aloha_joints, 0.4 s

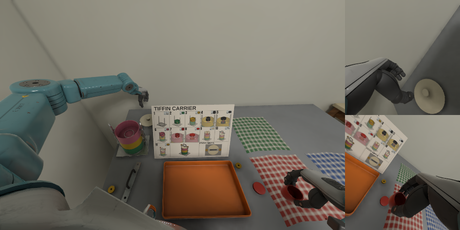R joints 70 87 -84 144 41 -58 61, 362 -292 202, 0 0 -100, 99 16 0, 37, tips 16 17 125, 21 69 125, 4 69 125. L joints 86 57 -96 74 66 -44 38, 609 424 169, -1 0 -100, -99 -15 1, 47, tips 15 -16 124, 21 -78 125, 4 -77 125. Torso joints 351. Base. Head 22 44. Camera 129 31 631, 67 27 -70, 38 -93 0
[1.504, 0.988, -1.683, 1.289, 1.156, -0.763, 0.671, 0.49, 0.015, -0.016, 0.124, 0.021, -0.078, 0.125, 0.004, -0.077, 0.125, 1.225, 1.518, -1.467, 2.508, 0.724, -1.014, 1.064, 0.38, 0.016, 0.017, 0.125, 0.021, 0.069, 0.125, 0.004, 0.069, 0.125, 0.351, 0.000, 0.000, 0.000, 0.385, 0.769]

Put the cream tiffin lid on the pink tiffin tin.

[1.355, 0.901, -1.684, 1.154, 1.089, -0.617, 0.715, 0.49, 0.015, -0.015, 0.124, 0.022, -0.078, 0.125, 0.004, -0.077, 0.125, 1.225, 1.518, -1.466, 2.508, 0.725, -1.014, 1.063, 0.23, 0.017, 0.032, 0.123, 0.020, 0.060, 0.123, 0.005, 0.063, 0.123, 0.351, 0.000, 0.000, 0.000, 0.384, 0.769]
